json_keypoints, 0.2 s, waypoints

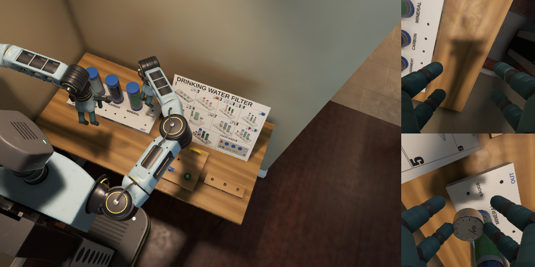R 563 -96 172, 0 -1 -100, -95 32 0, 50, tips 19 -33 131, 19 33 131, -19 26 131, -19 -25 131. L 341 32 311, 0 0 -100, -94 -33 0, 56, tips 19 36 130, 19 -36 131, -19 -36 131, -19 36 131. Base. Camera -35 -456 1322, 41 9 -91, 36 -93 8
{"right": {"points": [563.2, -95.4, 292.1, 595.5, -107.7, 172.0, 529.7, -85.2, 172.1], "thumb": [18.6, -33.0, 130.8], "index": [18.6, 32.8, 130.7], "middle": [-18.6, 25.7, 131.0], "ring": [-18.6, -25.5, 130.9]}, "left": {"points": [341.1, 32.9, 430.7, 305.5, 19.9, 310.8, 377.0, 44.8, 310.7], "thumb": [19.1, 36.0, 130.4], "index": [18.6, -35.9, 130.6], "middle": [-18.6, -35.8, 130.8], "ring": [-18.6, 35.6, 131.0]}, "base": [0.0, 0.0, 0.000]}

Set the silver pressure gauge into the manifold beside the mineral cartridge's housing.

{"right": {"points": [564.2, -94.6, 238.7, 597.8, -106.5, 119.0, 532.4, -84.1, 118.4], "thumb": [18.6, -32.8, 130.8], "index": [18.6, 32.5, 130.7], "middle": [-18.6, 5.6, 124.5], "ring": [-18.6, -5.4, 124.5]}, "left": {"points": [341.1, 32.4, 430.8, 305.3, 19.5, 310.9, 377.1, 44.4, 310.8], "thumb": [18.7, 36.6, 130.3], "index": [18.6, -36.6, 130.6], "middle": [-18.6, -36.0, 130.8], "ring": [-18.6, 35.5, 131.0]}, "base": [0.0, -0.1, 0.000]}
